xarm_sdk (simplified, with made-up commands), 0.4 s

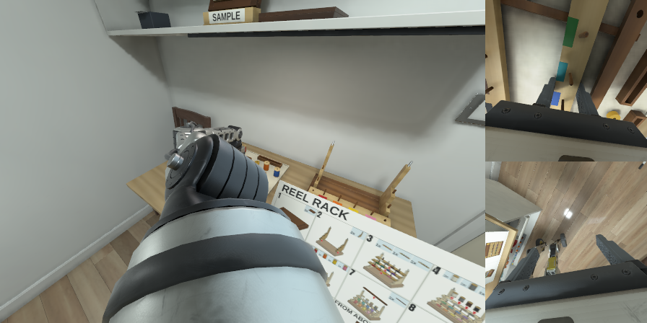R 386 -314 264, 0 0 -100, 0 -100 0, 110. L 129 722 25, 0 0 -100, 71 70 0, 39. Base. Head 80 37. Camera 55 86 561, 14 79 -60, 98 -17 0
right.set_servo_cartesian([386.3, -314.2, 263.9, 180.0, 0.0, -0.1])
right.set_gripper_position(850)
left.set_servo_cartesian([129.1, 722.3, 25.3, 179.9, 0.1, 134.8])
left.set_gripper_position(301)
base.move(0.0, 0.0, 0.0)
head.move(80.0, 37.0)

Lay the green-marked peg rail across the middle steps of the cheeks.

left.set_servo_cartesian([143.7, 712.5, 81.0, 179.9, 0.1, 134.8])
left.set_gripper_position(3)
head.move(79.9, 37.0)
